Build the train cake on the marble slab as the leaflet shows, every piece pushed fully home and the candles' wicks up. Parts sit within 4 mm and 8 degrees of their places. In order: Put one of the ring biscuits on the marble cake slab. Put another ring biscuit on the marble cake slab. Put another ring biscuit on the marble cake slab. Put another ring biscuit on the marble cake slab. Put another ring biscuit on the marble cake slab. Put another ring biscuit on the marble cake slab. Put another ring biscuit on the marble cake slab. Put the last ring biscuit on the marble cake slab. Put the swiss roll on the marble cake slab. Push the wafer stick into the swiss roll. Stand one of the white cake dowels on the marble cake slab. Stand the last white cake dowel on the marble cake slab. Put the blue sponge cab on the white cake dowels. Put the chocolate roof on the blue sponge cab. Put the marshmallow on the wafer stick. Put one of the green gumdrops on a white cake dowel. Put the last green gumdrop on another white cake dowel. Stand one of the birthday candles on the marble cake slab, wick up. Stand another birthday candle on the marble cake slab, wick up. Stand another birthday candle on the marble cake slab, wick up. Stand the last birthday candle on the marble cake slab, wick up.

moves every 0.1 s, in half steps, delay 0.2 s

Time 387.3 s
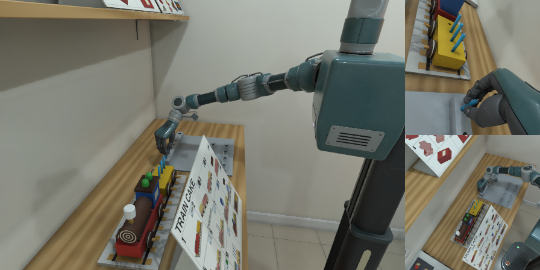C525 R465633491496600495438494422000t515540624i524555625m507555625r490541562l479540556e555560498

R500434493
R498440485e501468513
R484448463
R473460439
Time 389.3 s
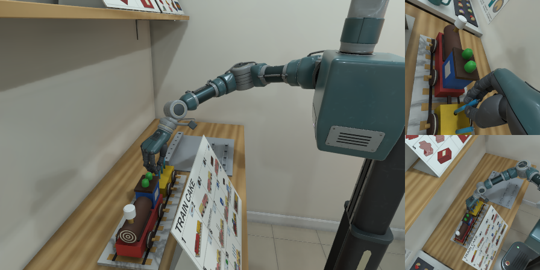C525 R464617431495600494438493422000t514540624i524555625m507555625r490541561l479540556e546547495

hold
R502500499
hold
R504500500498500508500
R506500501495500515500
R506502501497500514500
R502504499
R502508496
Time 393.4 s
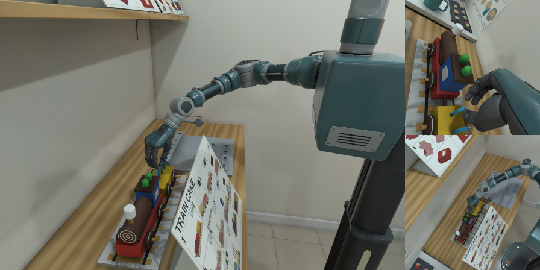C525 R467608432486599492439485422013t515533624i524561625m507561625r490540566l479539559e552543501

R563408498e546452535
R553422497e538460526
R538442497e528470518
R521468496
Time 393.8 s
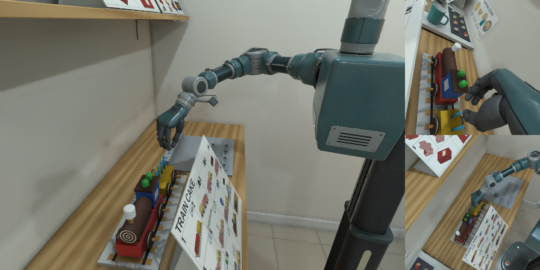C525 R479590432485599492439485422013t515533624i524561625m506561625r490540566l479539559e561532508

hold
hold
hold
hold
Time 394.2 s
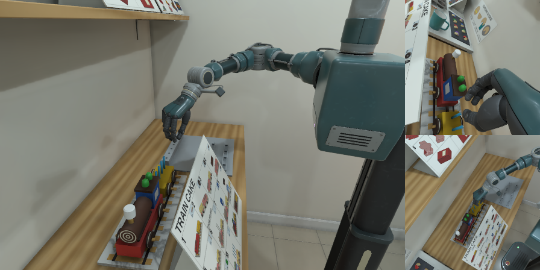C525 R482586432486599492439485422013t515533624i524561625m507561625r490540566l479539559e562530509

hold
hold
hold
hold
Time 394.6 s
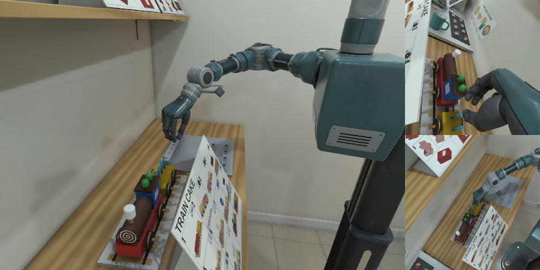C525 R482586432486599492439485422013t515533624i524561625m507561625r490540566l479539559e562530509

hold
hold
hold
hold
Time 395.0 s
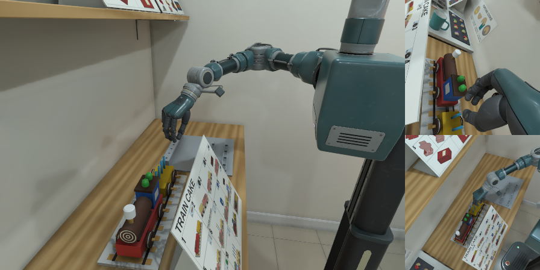C525 R482586432486599492439485422013t515533624i524561625m507561625r490540566l479539559e562530509

done
